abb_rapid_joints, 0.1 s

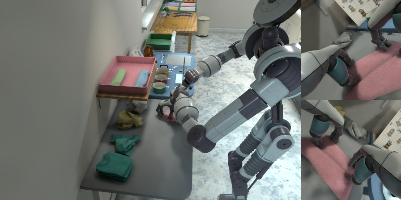R joints 20 64 -38 117 28 -57 55, 505 -351 767, -13 2 -99, 99 -5 -13, 28, tips 21 34 153, 30 82 155, 5 83 154. L joints 57 13 -80 95 12 -70 59, 583 -201 762, 1 0 -100, -92 39 -1, 40, tips 21 -28 153, 30 -88 154, 6 -88 154. Torso joints 535. Base. Camera 456 1285 1892, 13 -82 -56, -99 -15 -1
T_ROB_R: MoveAbsJ [19.9,64.1,-37.9,116.9,28.0,-57.0,54.6], vmax, fine, tool0;
T_ROB_R: g_MoveTo 28.4;
T_ROB_R: Set_thumb [21.3,33.7,153.1];
T_ROB_R: Set_index [29.9,82.3,154.6];
T_ROB_R: Set_middle [5.4,82.7,154.3];
T_ROB_L: MoveAbsJ [56.8,13.2,-79.6,94.6,12.3,-69.6,58.9], vmax, fine, tool0;
T_ROB_L: g_MoveTo 39.9;
T_ROB_L: Set_thumb [21.3,-27.8,153.0];
T_ROB_L: Set_index [30.1,-88.3,154.3];
T_ROB_L: Set_middle [6.0,-87.8,154.0];
Set_torso [535.1];
Set_base [0.0,0.0,0.0];

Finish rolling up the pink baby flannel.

T_ROB_R: MoveAbsJ [19.9,64.0,-37.9,116.9,27.9,-57.0,54.6], vmax, fine, tool0;
T_ROB_R: Set_thumb [21.2,33.1,153.1];
T_ROB_R: Set_index [29.9,82.4,154.5];
T_ROB_R: Set_middle [5.4,82.3,154.6];
T_ROB_L: MoveAbsJ [56.6,13.2,-79.7,94.3,11.9,-69.3,59.0], vmax, fine, tool0;
T_ROB_L: g_MoveTo 39.5;
T_ROB_L: Set_thumb [21.7,-28.2,153.3];
T_ROB_L: Set_index [30.0,-88.4,154.3];
T_ROB_L: Set_middle [6.0,-87.9,154.0];
Set_base [-0.2,-0.1,0.0];
